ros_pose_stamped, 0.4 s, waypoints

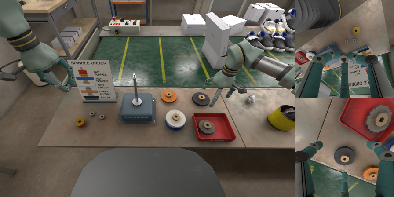R 539 -346 883, -1 1 -100, 0 100 1, 122, tips 0 -69 147, 60 34 146, -60 34 146. L 431 293 1063, 0 -17 -99, 0 99 -17, 19, tips 0 17 145, 17 -10 145, -14 -8 144. Base. Head 0 50. Camera 103 0 1384, 64 0 -77, 0 -100 0
right_pose: {position: {x: 0.5389, y: -0.3464, z: 0.8830}, orientation: {x: -0.001, y: -1.000, z: -0.003, w: 0.005}}
right_gripper: {position: 0.1217}
right_thumb: {thumb_x: 0.0000, thumb_y: -0.0688, thumb_z: 0.1465}
right_index: {index_x: 0.0599, index_y: 0.0342, index_z: 0.1463}
right_middle: {middle_x: -0.0596, middle_y: 0.0344, middle_z: 0.1464}
left_pose: {position: {x: 0.4310, y: 0.2928, z: 1.0628}, orientation: {x: -0.002, y: 0.997, z: -0.083, w: 0.001}}
left_gripper: {position: 0.0189}
left_thumb: {thumb_x: 0.0000, thumb_y: 0.0166, thumb_z: 0.1446}
left_index: {index_x: 0.0166, index_y: -0.0101, index_z: 0.1450}
left_middle: {middle_x: -0.0140, middle_y: -0.0083, middle_z: 0.1444}
base: {forward: 0.0000, left: 0.0000, turn_left: 0.000}
head: {pan: 0.000, tilt: 0.873}

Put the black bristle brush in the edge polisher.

right_pose: {position: {x: 0.5917, y: -0.3542, z: 0.8428}, orientation: {x: 0.002, y: -1.000, z: 0.002, w: 0.000}}
right_index: {index_x: 0.0599, index_y: 0.0343, index_z: 0.1462}
right_middle: {middle_x: -0.0594, middle_y: 0.0344, middle_z: 0.1464}
left_pose: {position: {x: 0.4304, y: 0.2934, z: 1.0632}, orientation: {x: -0.002, y: 0.996, z: -0.084, w: 0.001}}
left_gripper: {position: 0.0039}
left_thumb: {thumb_x: 0.0010, thumb_y: 0.0126, thumb_z: 0.1434}
left_index: {index_x: -0.0059, index_y: -0.0017, index_z: 0.1314}
left_middle: {middle_x: 0.0044, middle_y: -0.0062, middle_z: 0.1353}
base: {forward: -0.0001, left: 0.0000, turn_left: 0.000}
head: {pan: 0.000, tilt: 0.871}
